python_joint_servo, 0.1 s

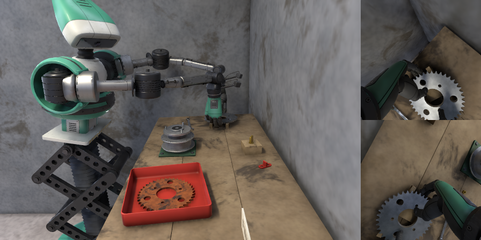R joints 95 -13 -91 34 -91 84 -33, 605 132 850, 11 63 -77, -13 -76 -64, 28, tips 15 25 124, 24 68 126, 6 67 126, -10 40 66, -22 39 60. L joints 107 38 -112 62 107 -76 100, 626 246 853, -11 -63 -77, -14 -75 64, 29, tips 15 -25 124, 24 -69 126, 6 -69 125, -10 -40 67, -21 -39 60. Torso joints 201. Base. Camera 544 -1011 1249, -10 94 -32, 99 9 -7
right.servo_j([1.665, -0.219, -1.592, 0.602, -1.587, 1.463, -0.576])
right.gripper.move(0.028)
right.move_thumb(0.015, 0.025, 0.124)
right.move_index(0.024, 0.068, 0.126)
right.move_middle(0.006, 0.067, 0.126)
right.move_ring(-0.010, 0.040, 0.066)
right.move_little(-0.022, 0.039, 0.060)
left.servo_j([1.876, 0.666, -1.961, 1.076, 1.863, -1.334, 1.746])
left.gripper.move(0.029)
left.move_thumb(0.015, -0.025, 0.124)
left.move_index(0.024, -0.069, 0.126)
left.move_middle(0.006, -0.069, 0.125)
left.move_ring(-0.010, -0.040, 0.067)
left.move_little(-0.021, -0.039, 0.060)
torso.move(0.201)
base.move(0.000, 0.000, 0.000)

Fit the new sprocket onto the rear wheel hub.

right.servo_j([1.667, -0.213, -1.592, 0.613, -1.586, 1.463, -0.571])
right.gripper.move(0.020)
right.move_thumb(0.015, 0.029, 0.124)
right.move_index(0.024, 0.062, 0.126)
right.move_middle(0.006, 0.061, 0.126)
right.move_ring(-0.010, 0.040, 0.067)
right.move_little(-0.021, 0.039, 0.059)
left.servo_j([1.880, 0.668, -1.960, 1.081, 1.862, -1.337, 1.749])
left.gripper.move(0.023)
left.move_thumb(0.015, -0.029, 0.124)
left.move_index(0.024, -0.069, 0.125)
left.move_middle(0.006, -0.064, 0.125)
left.move_ring(-0.010, -0.040, 0.066)
